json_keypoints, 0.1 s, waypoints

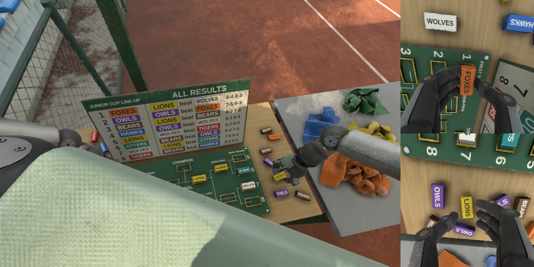R 444 -239 59, 0 1 -100, 75 66 0, 33, tips 0 -26 144, 23 25 147, 0 25 147, -23 25 147. L 193 426 62, 4 3 -100, 85 53 5, 20, tips 0 19 144, 23 -19 146, 0 -19 146, -23 -19 146. Base. Head 20 60. Camera 116 24 798, 46 17 -87, 34 -94 0
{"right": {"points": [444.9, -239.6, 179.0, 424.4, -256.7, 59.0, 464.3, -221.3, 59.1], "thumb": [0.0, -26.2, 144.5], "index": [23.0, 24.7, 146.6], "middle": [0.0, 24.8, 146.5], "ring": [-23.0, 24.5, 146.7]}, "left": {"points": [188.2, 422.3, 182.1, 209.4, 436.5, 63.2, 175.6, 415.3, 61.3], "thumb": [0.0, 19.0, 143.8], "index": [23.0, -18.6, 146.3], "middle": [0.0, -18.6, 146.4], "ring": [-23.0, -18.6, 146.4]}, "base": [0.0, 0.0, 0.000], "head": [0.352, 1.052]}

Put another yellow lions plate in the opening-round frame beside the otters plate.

{"right": {"points": [444.2, -238.9, 179.7, 424.0, -255.9, 59.7, 463.5, -220.8, 59.7], "thumb": [0.0, -26.1, 144.5], "index": [23.0, 23.7, 146.6], "middle": [0.0, 23.9, 146.5], "ring": [-23.0, 24.0, 146.8]}, "left": {"points": [187.9, 418.3, 180.3, 204.2, 428.6, 61.2, 182.1, 415.5, 59.8], "thumb": [0.0, -5.1, 132.8], "index": [23.0, -3.7, 141.2], "middle": [0.0, -3.7, 141.3], "ring": [-23.0, -3.7, 141.4]}, "base": [-0.3, -0.2, 0.000], "head": [0.350, 1.050]}
